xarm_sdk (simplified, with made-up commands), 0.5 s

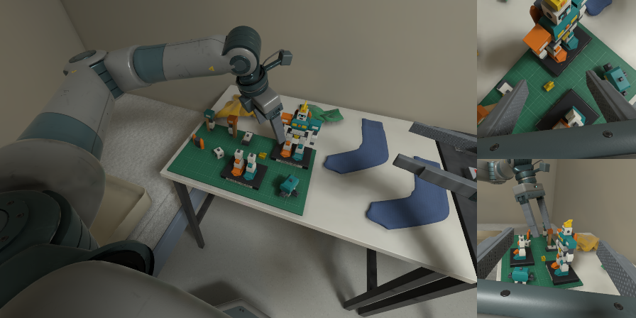R 582 -110 260, 18 98 -7, 98 -19 -4, 128. L 593 201 160, 34 -20 -92, -52 -85 -1, 89. Camera 123 39 575, 58 33 -75, 50 -87 0
right.set_servo_cartesian([581.8, -109.7, 260.0, -150.3, -85.3, 49.7])
right.set_gripper_position(850)
left.set_servo_cartesian([593.2, 201.4, 160.5, -179.7, -23.0, -31.4])
left.set_gripper_position(594)

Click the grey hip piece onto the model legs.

right.set_servo_cartesian([581.9, -109.3, 260.3, -150.9, -85.4, 50.2])
left.set_servo_cartesian([661.3, 251.5, 116.4, -180.0, -24.0, -73.0])
